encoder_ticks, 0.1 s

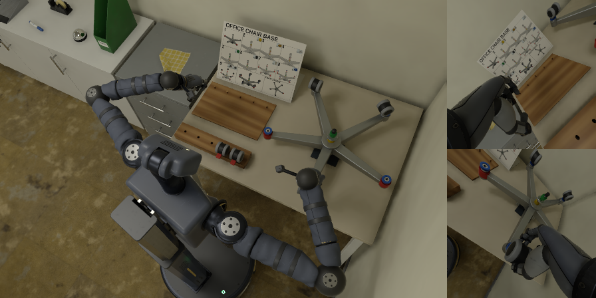R joints 93 82 -80 132 -97 82 -143, 394 -303 963, -22 -9 -97, 95 22 -24, 46, tips 15 18 124, 24 78 125, 6 79 126, -10 43 56, -22 42 51. L joints 108 80 -95 129 73 -73 49, 461 309 992, 0 0 -100, -100 4 0, 28, tips 16 -17 107, 16 -77 107, 6 -43 74, -10 -40 66, -21 -39 60. Torso joints 618. Base. Camera -111 -508 2300, 29 37 -88, 65 -76 -11
3107,2979,1136,3555,946,2982,425,46,15,18,124,24,78,125,6,79,126,-10,43,56,-22,42,51,3281,2962,964,3513,2884,1219,2603,28,16,-17,107,16,-77,107,6,-43,74,-10,-40,66,-21,-39,60,618,0,0,2048

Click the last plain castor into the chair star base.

3102,2982,1133,3557,941,2975,426,31,20,64,105,22,52,118,5,52,116,-10,44,55,-21,41,51,3281,2963,964,3513,2884,1220,2602,28,15,-16,107,16,-77,108,6,-43,74,-10,-40,66,-21,-39,60,618,0,0,2048
